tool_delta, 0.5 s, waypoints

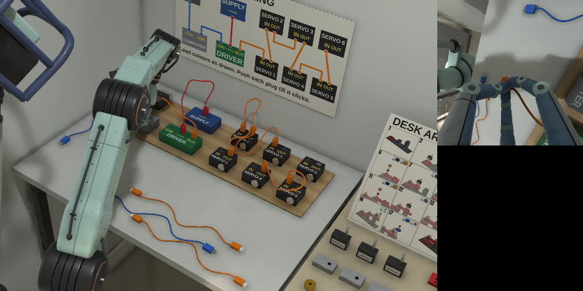R -208 1049 1328, -42 84 -36, 60 55 58, 7, tips 0 -10 139, 12 -2 144, -11 -3 144. Base. Camera 1152, 3 64 77, 100 -5 0

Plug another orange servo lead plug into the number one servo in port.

R445513421458497491506t500508495i470494479m530494478 B500500500
